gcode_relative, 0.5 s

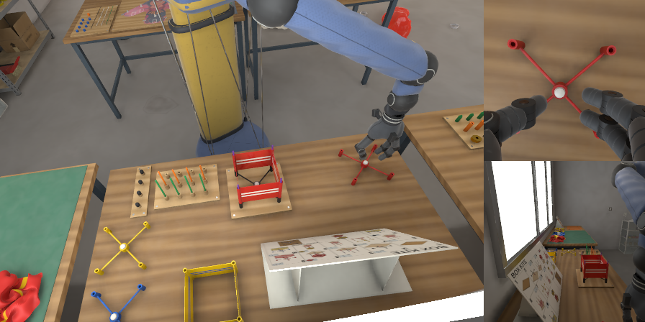R 834 184 80, 1 -1 -100, 41 91 0, 42, tips 0 -33 177, 15 31 178, -15 31 178. Base. Camera 1109 -499 869, -53 27 -80, 53 85 -7

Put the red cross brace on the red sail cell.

G91 G1 X-0.3 Y-1.1 Z-15.2 A0.0 B0.0 C0.0 S42.2
